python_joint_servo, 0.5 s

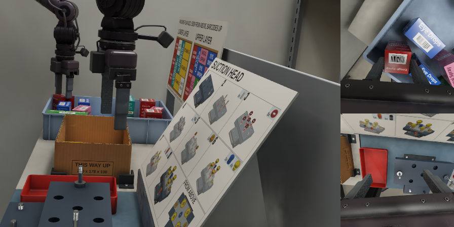R joints 110 73 -119 113 -79 2 129, 408 -347 221, 0 0 -100, 0 -100 0, 110. L joints 93 75 -122 93 -61 -1 -46, 411 453 104, 0 1 -100, 45 -89 -1, 54. Torso joints 831. Base. Camera 227 -1131 409, 34 91 -22, 94 -33 9
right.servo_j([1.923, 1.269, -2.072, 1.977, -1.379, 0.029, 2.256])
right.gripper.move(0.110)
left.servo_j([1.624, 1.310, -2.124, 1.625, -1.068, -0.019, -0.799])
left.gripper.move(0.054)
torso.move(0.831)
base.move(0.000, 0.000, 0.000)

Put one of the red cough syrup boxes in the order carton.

right.servo_j([1.923, 1.271, -2.072, 1.979, -1.379, 0.029, 2.256])
left.servo_j([1.671, 1.343, -2.094, 1.661, -1.145, -0.022, -0.799])
left.gripper.move(0.047)
